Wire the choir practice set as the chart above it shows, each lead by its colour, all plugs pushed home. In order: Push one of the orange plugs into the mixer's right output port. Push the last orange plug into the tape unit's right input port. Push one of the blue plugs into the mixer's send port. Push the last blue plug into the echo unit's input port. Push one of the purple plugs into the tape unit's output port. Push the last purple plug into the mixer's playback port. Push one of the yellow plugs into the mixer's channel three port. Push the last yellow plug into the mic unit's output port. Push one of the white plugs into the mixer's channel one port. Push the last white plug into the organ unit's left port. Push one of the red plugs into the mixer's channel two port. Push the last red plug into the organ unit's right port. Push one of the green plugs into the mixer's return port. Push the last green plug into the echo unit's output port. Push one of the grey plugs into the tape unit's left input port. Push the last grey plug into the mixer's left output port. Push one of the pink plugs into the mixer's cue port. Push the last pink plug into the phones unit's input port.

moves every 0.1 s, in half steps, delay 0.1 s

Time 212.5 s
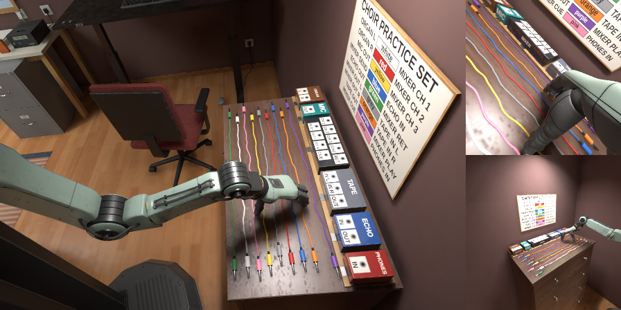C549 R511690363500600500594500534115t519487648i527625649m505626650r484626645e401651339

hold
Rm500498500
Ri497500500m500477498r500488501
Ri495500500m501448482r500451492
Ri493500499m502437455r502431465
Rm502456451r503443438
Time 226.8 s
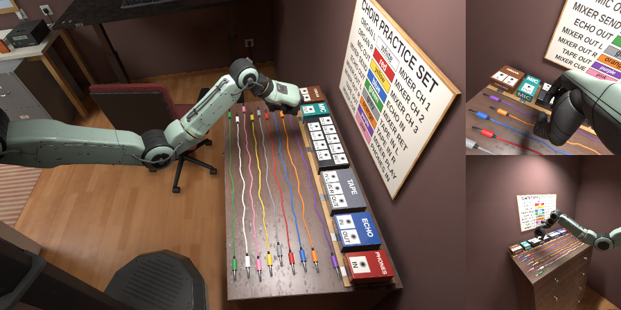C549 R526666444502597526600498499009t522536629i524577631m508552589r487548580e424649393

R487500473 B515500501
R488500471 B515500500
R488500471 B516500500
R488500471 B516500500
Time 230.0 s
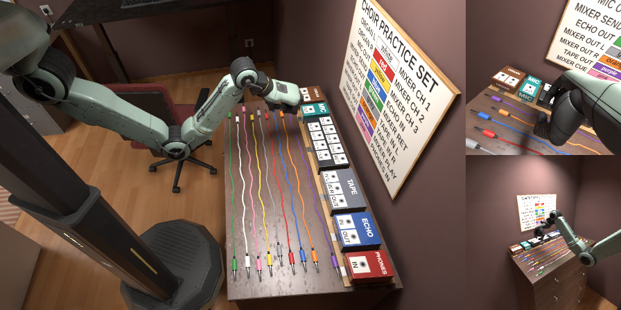C549 R526666445502597526600498499009t522536629i524577631m508552589r487548580e430668416

R495500488 B506500500
R494500490 B506500500
R496500491 B505500500
R498500495 B503500500
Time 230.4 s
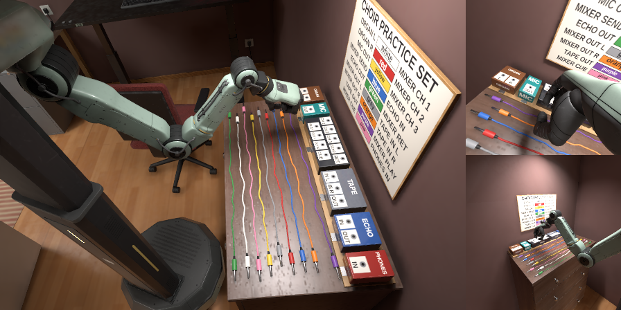C549 R526666445502597526600498499009t522536629i524577631m508552589r487548580e430669418

R497500496 B502500500
B502500500
R499500497
hold
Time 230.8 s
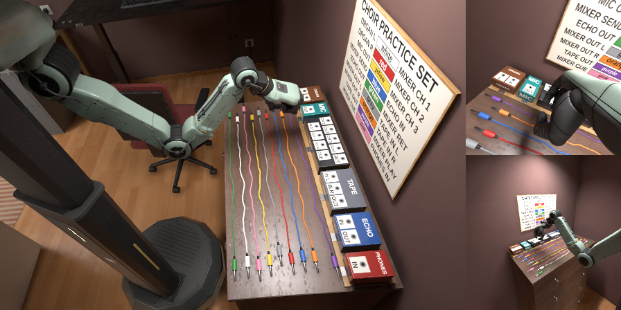C549 R526666445502597526600498499009t522536629i524577631m508552589r487548580e431669418

hold
hold
R502498510501500498500
R505502525501498498500
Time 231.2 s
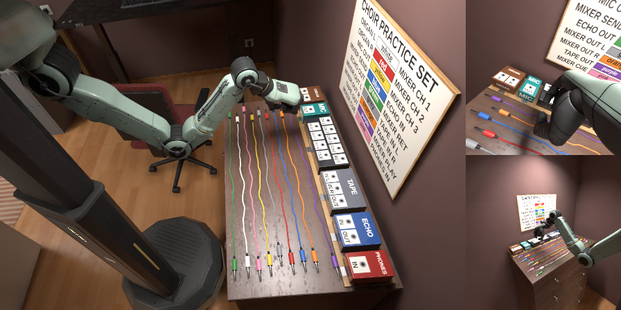C549 R526666445502597526600499499009t522536629i524577631m508552589r487548580e431669418

R506530541
R505562550500496500500
R504580552
R504580545
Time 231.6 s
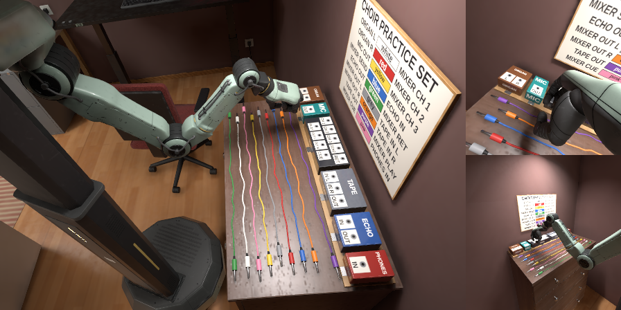C549 R527673453501596526600498501009t522536629i524577631m508552589r487548580e428670421

R501572532
R500556518
R499532506
R500510500500500500500
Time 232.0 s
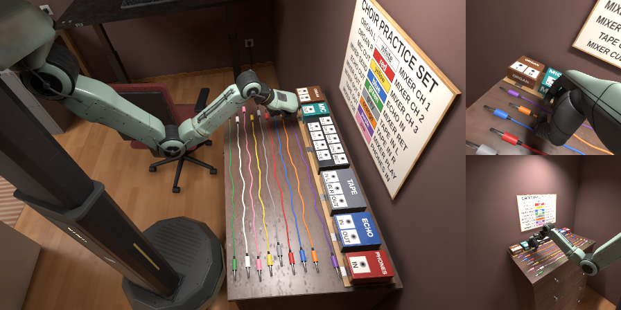C549 R528689461501596526600498502009t522536629i524577631m508552589r487548580e422674423

R500500500
hold
R499502502t500502500i500498500
R500506513t500502499
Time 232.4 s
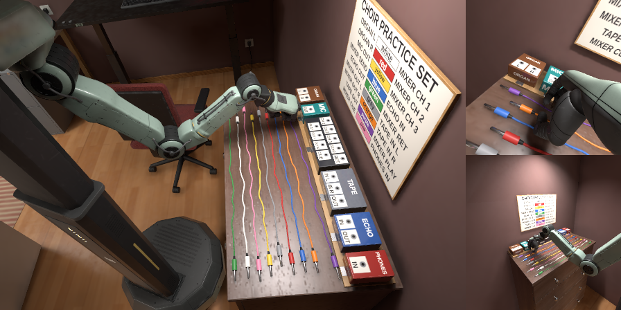C549 R528690461501596526600499502009t522536629i524577631m508552589r487548580e422674423

R500512527t500506498i500494498m500500498r500500498
R499520531498498499500t500502500i500498500m500500501r499500500
R499526529t500502499i500496499m500500499r500500499
R499526515t500497501i500501501m500500501r500500501
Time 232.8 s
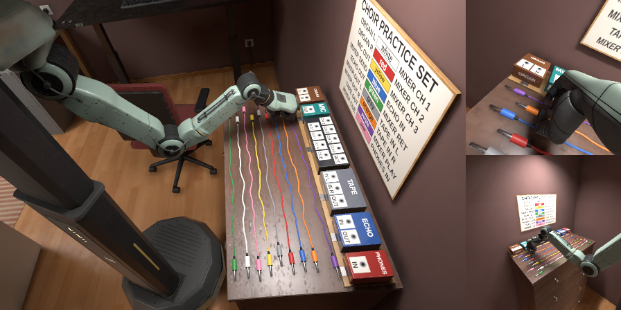C549 R528693466501597526600498503003t522540628i524572630m508552589r487548579e421674425

R500522504t500499501
R500516500
R500512500
hold
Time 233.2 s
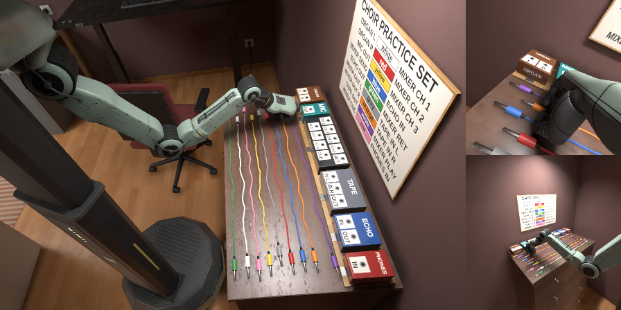C549 R528698468501597526600498503005t522539629i524573631m508552589r487548580e420675426

hold
hold
hold
Rt500504500i500497500
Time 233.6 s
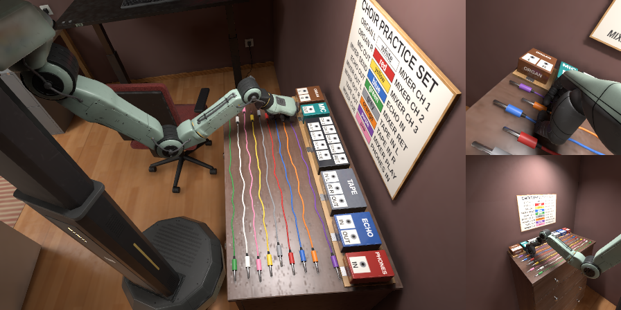C549 R528698468501597526600498503004t522539629i524573631m508552589r487548580e420675425

Rt500505500i501495500
Rt500505500
Rt500502498i500497498
Rt501511494i502489494m500500497r500501497
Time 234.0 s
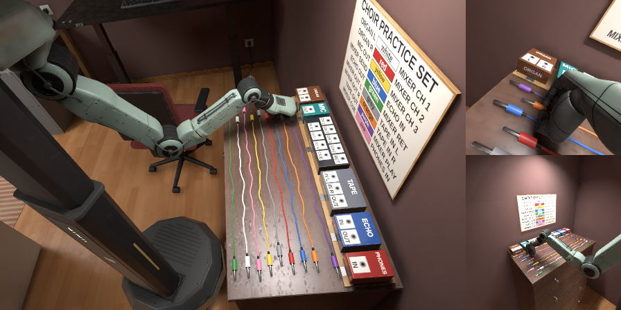C549 R528698468501597526600498503000t522542629i525571631m508552589r487548580e420675425

Rt502518489i503482489m500500496r500500496
Rt503520489i504481489m500500496
Rm500500496r500500497
Rt503520489m500500496r500500497
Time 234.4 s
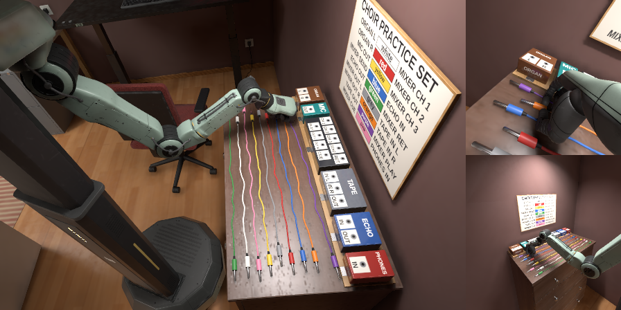C549 R528699468501597526600498503000t522544628i526569630m508552586r487548576e420675425

Ri504481489m500500496r500500497
Rm500500496r500501497
Rt503520489m500500496r500501497
R500494500
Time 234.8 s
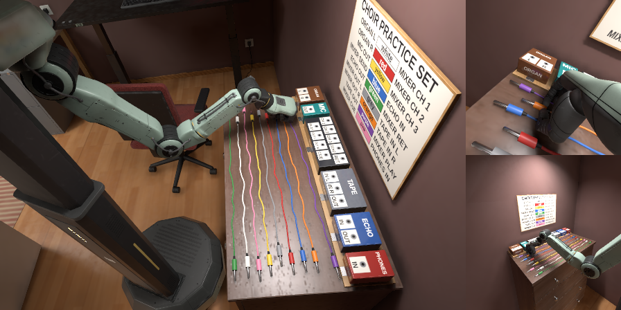C549 R528699468501597526600498503000t522544628i524569630m508552580r487549572e420675425

R500486500i504481488m500501497r500501497
R500476509
R499466524
R498460535m500501499r500501499
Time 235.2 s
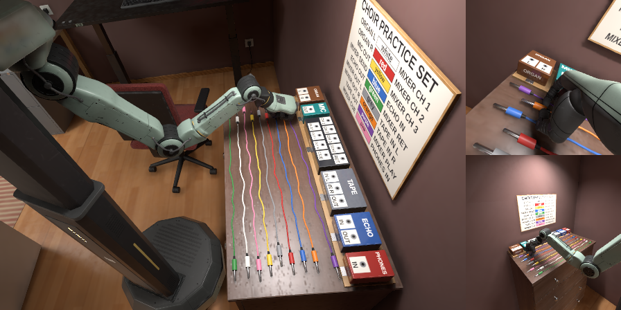C549 R528696468501597526600498503000t522544628i525569631m508553576r486550569e421674426

R498460538
R500454530
R503446511497500501500
R508436493489500499500
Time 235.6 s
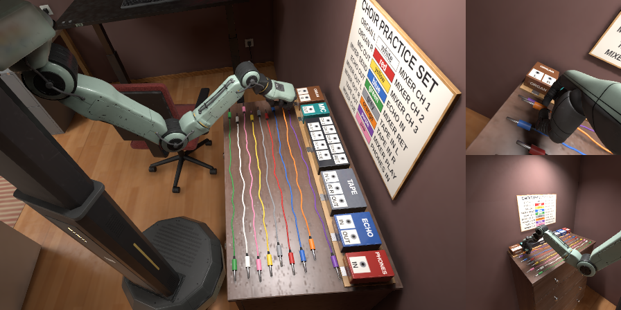C549 R528686476501597525600498503000t522544628i524569631m508554575r486551568e424671430

R516428479477500497500
R521432473468502497500
R524450467463502497500
R524464463462500496500
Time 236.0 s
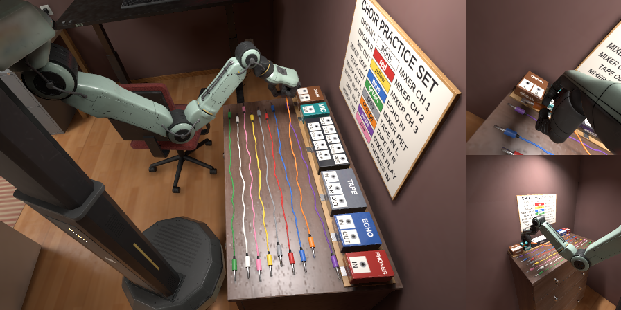C549 R531672471503599511600496502000t522544628i524569631m508554575r486551568e432665435

R525470461463500497500
R526472459463502497500
R528472456462502498500
R527474453462500498500
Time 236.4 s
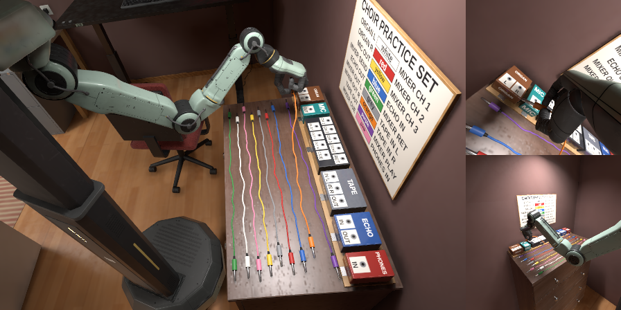C549 R537665461506598483600494503000t522544628i524569631m508554575r486551568e438658439

R529474449462500498500
R528478447462502498500
R527480444463502497500
R527484444463502497500
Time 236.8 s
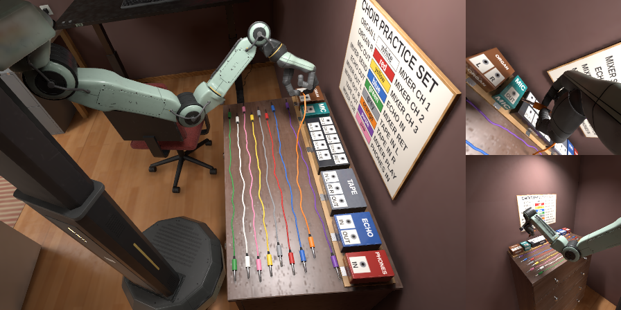C549 R543658449506590456600495503000t522544628i525569631m508554575r486551568e442653441

R526488446462502498500
R523494447462500498500
R521498446462500498500
R519500447462500498500
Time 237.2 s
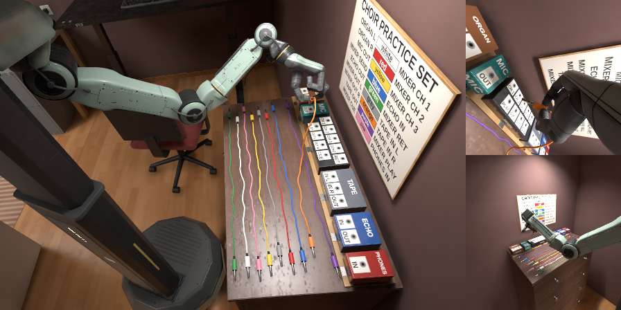C549 R549655436507574433600495504000t522544628i525569631m508554575r486551568e444651441

R517502450462500498500
R516506452462498498500
R512510455462498500500
R511518456463498501500
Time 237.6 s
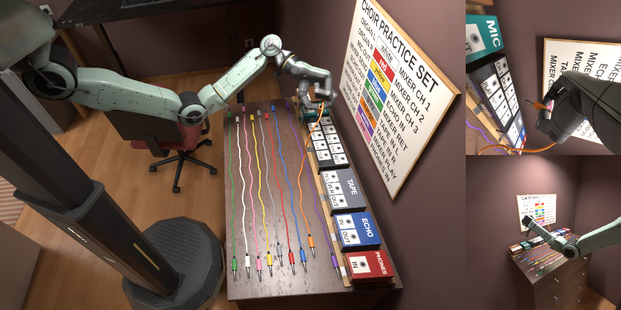C549 R553654424507552415600495505000t522544628i524569631m508554575r486551568e444652440

R511526458463498501500
R508538463469498499500
R504552475479498501500
R500544487488498501500
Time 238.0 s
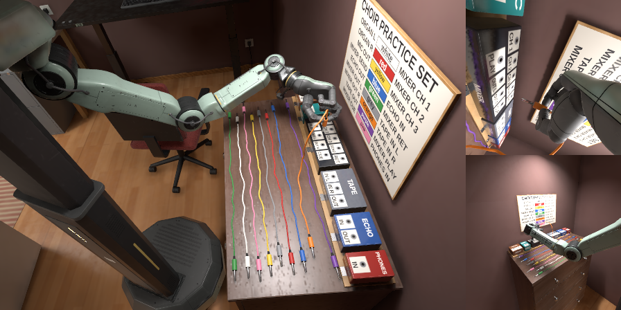C549 R555659414507528404600498507000t522544628i524569631m508554575r486551568e442656437

R499522497
hold
hold
hold
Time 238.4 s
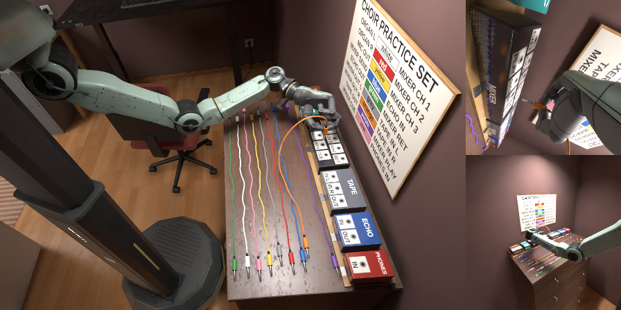C549 R556665412508523403600498508000t522544628i524569631m508554575r486551568e440657436

hold
hold
hold
hold
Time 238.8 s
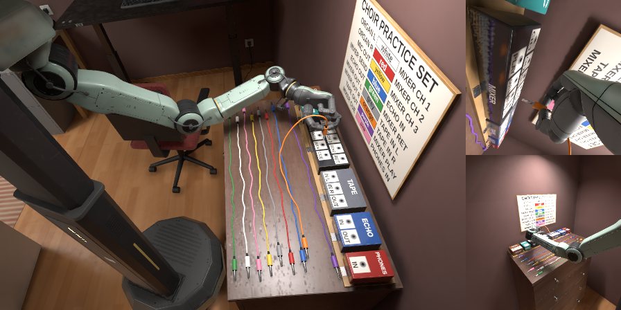C549 R556665412508523403600498508000t522544628i524569631m508554575r486551568e440657436

hold
hold
hold
hold
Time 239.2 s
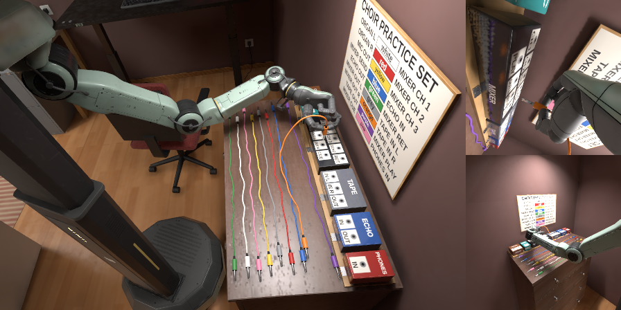C549 R556665412508523403600498508000t522544628i525569631m508554575r486551568e440657436

R498504499
R499510497501502498500
R501516498504502497500
R500516500504500497500
R498516499504500497500
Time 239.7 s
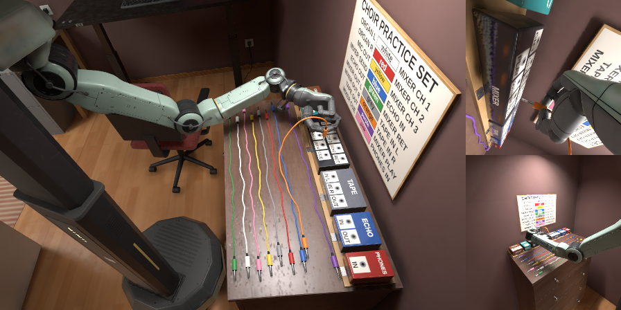C549 R556667412507524403600497507000t522544628i524569631m508554575r486551568e440657436

R498516499
R500514500
R500512500
R500508500
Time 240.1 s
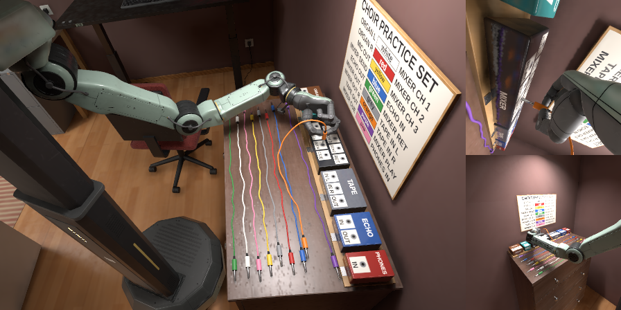C549 R556671412508525404600496507000t522544628i525569631m508554575r486551568e440658436

R500506500
R500504500
hold
hold
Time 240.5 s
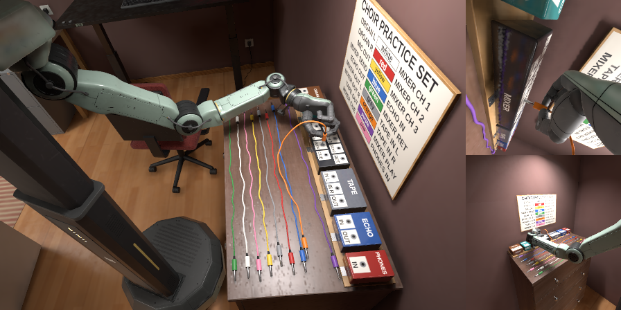C549 R556672412508525404600496507000t522544628i525569631m508554575r486551568e440658436

R499504502
R499510502
R499510502
R499510502
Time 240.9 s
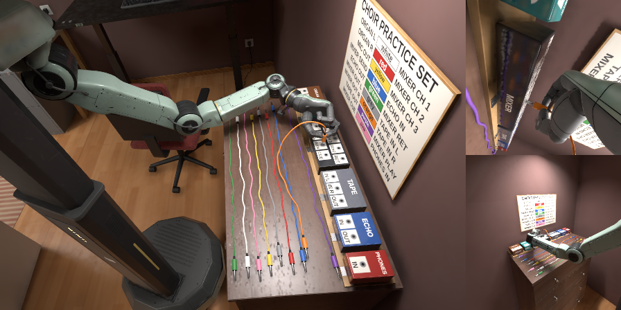C549 R556673412508525404600496507000t522544628i524569631m508554575r486551568e440658436

R500512500
R500512500
R500512500
R500512500
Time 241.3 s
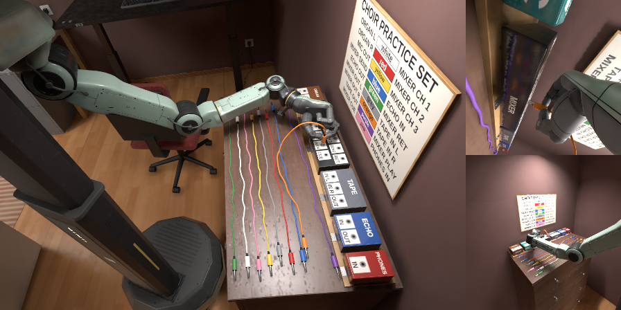C549 R556675412508525404600496507000t522544628i524569631m508554575r486551568e440658436

R500514500
R500518500
R500520500
R500524500
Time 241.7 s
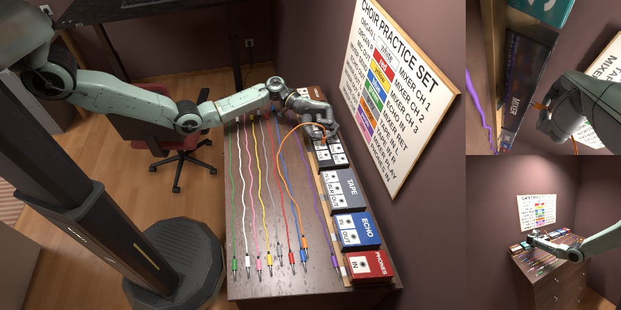C549 R556676412508525404600495507000t521544628i524569631m508554575r486551568e440658436

R500526500
R500528500
R500524500
R500524500
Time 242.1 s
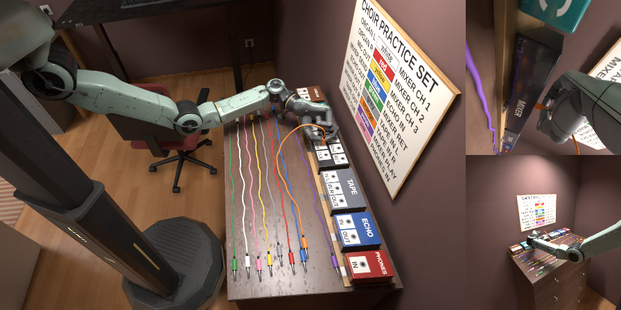C549 R556678412508526404600495507000t520544628i524569631m508554575r486551568e440658436

R500524500
R500526500
R500526500
hold
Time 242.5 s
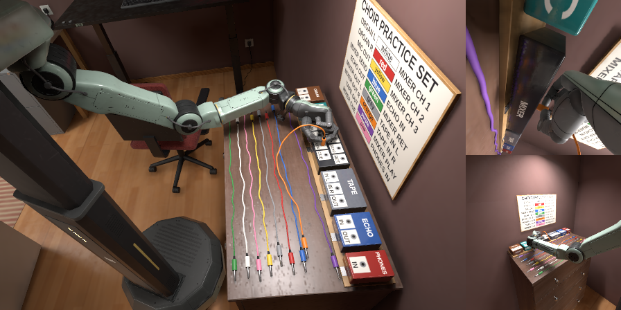C549 R556679412508526404600494507000t518544628i524569631m508554575r486551568e440657436

hold
R500516500t505515492i503484491
R500510500t502505498i501494498
R500504500t500499500i499500500
R500500500i497501500
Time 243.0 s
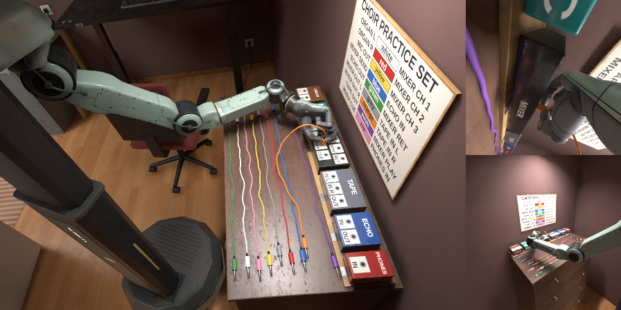C549 R556679412508526404600495507000t518544628i528569632m508554575r486551568e440658436

R499496497t500499500
R499494497i499501499
R499494502t500497499i499503499
R499490506t501492501i498507499m500499504r500499503
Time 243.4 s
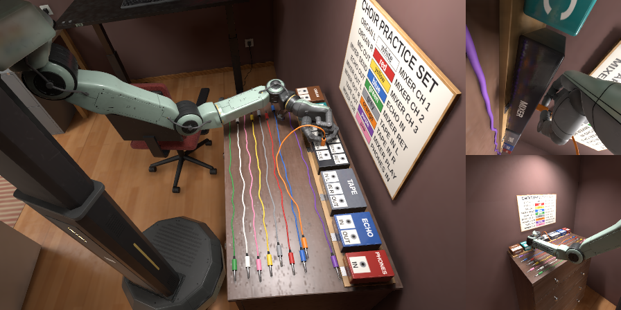C549 R555679412508526404600496507001t518542628i524571631m508554575r486551568e440658436

R499486515t503493500i499507499m500498508r500498507
R499480524t503497501i500503500m500498509r500497508
R497466532m500500508r500499507
R496454534t501501500m500500506r500500505
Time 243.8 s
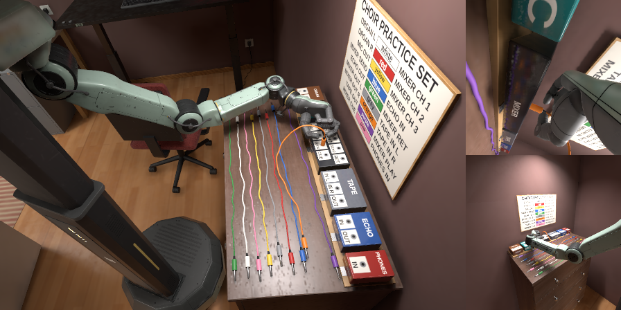C549 R555676415508526404600496507010t521535628i523578630m508552583r487549574e440657437

R494446529r500500503
R490442515500502500500t501500500m500500502
R478434491503508499500
R465432464506514501500
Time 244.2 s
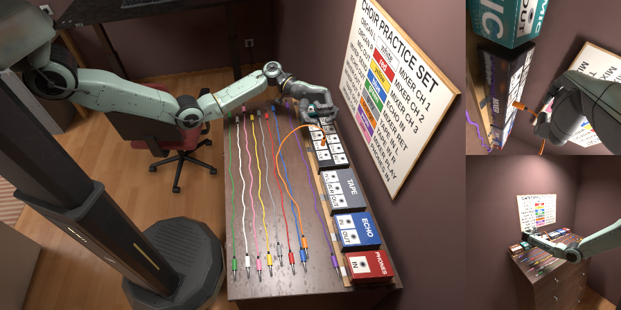C549 R554664421508526404600496507009t522536629i524577631m508552589r487548579e440656440

R459450436508516502500
R458472415508516502500
R467490404510512503500
R476500399512508504500
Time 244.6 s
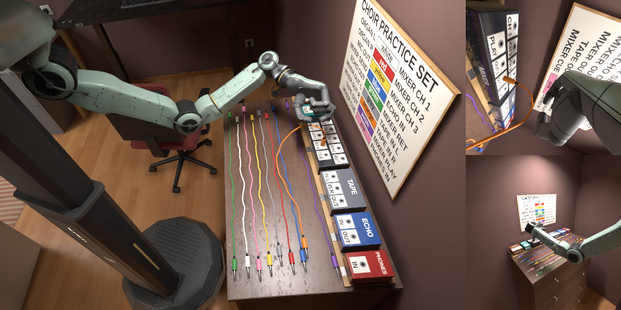C549 R545653409498531405600497496010t522536629i524577631m508552589r487548579e439659436

R483508399512504504500
R487516399511500501500
R488520401511498501500
R486524402509496500500
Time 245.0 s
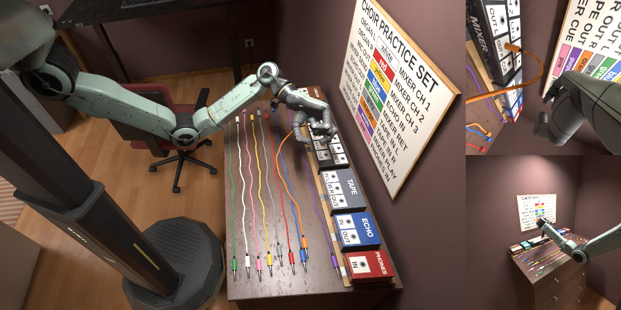C549 R541655386494540408600499493010t522536629i524577631m508552589r487548579e437663424

R480528404510496498500
R475532406508496497500
R472532406508494497500
R469534407508494497500
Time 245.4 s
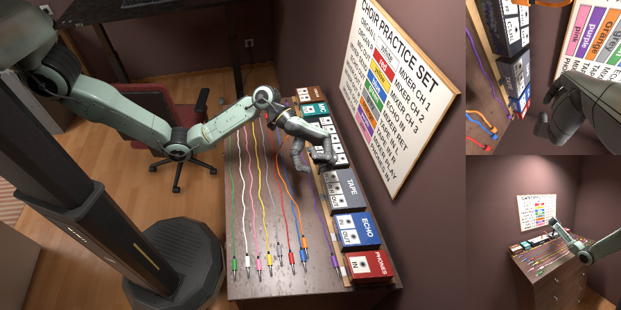C549 R537662365497547412600499496010t522536629i524577631m508552589r487548579e431669413

R468534409507494499500
R470538410507494499500
R472548415508494497500
R474556425509494500500
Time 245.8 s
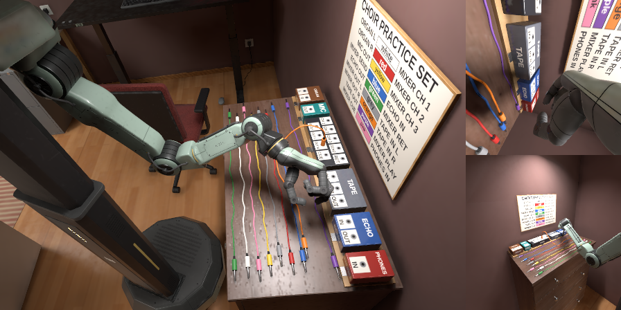C549 R531670344502552415600499501010t522536629i524577631m508552589r487548579e423674403

R481558450506494501500
R491554475
R497534494
hold
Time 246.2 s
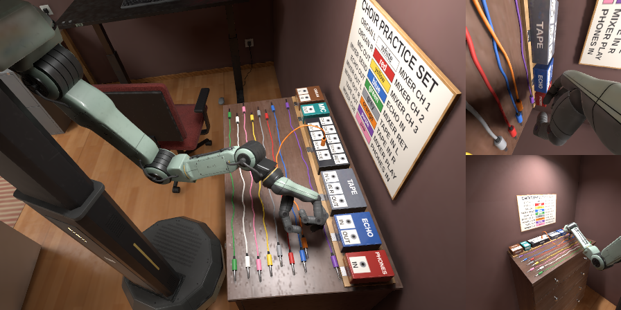C549 R527683333505556417600498505010t522536629i524577631m508552589r487548579e417677398

R500500500
hold
R498502499t500501500i500498500
R500512500500498500500t500500499i500499500
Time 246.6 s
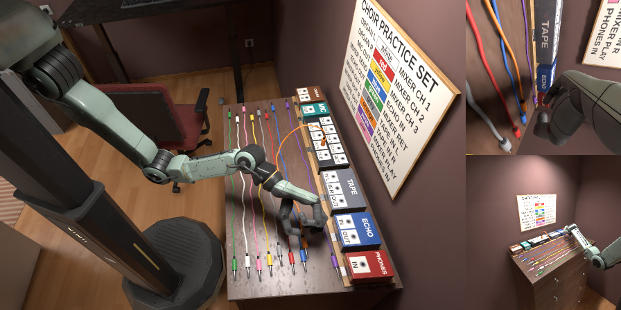C549 R527684332505556417600498505010t522536629i524577631m508552589r487548579e416677398

R498526499500494500500t500504498i500495498m500500499r500500499
R498534499500494500500t500501500i500498500m500500501r500500501
R498536499500496500500t500499501i500499500r500500501
R501530498t501504499i501495498m500500498r500500499
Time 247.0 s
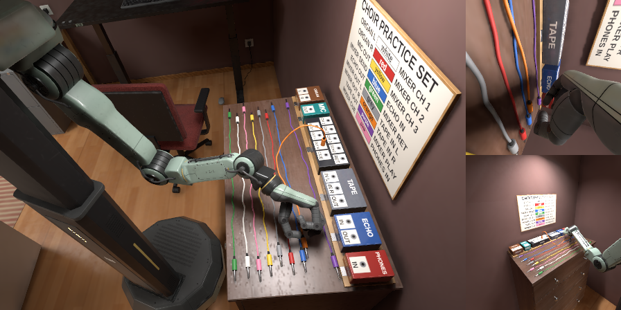C549 R527689332507556417600499508005t522538628i524574630m508552589r487548579e414678398

R500524500t500500501i500500501m500501500r500501500
R504518502t500501500i500499500r500500501
R509510500i499502501m500500501r500500501
R513502500
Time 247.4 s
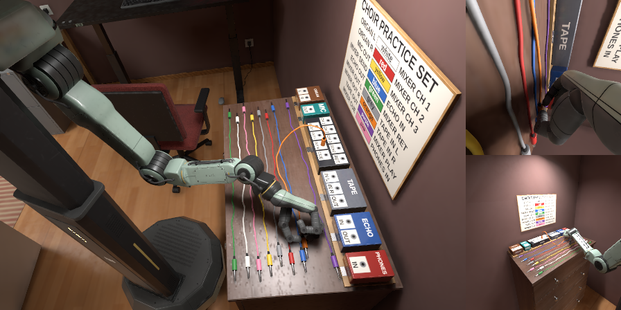C549 R527695332508556417600499508005t523539628i524572630m508553589r487549580e413679399

R514500503
R512502502i500501500
R509506500
R504506500t500500501
